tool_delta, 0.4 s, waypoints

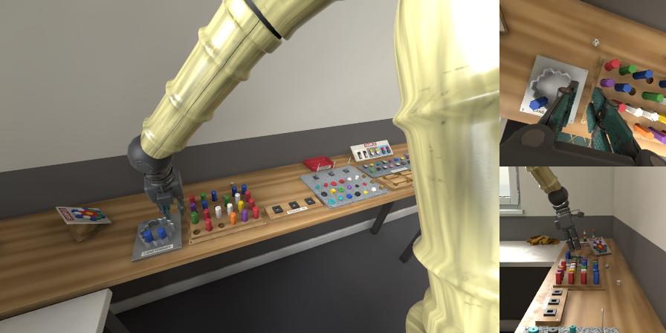R -231 410 418, -9 96 28, 95 0 33, 26. Camera 511, 0 53 85, 100 0 0

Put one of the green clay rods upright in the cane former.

R518552516500501500500
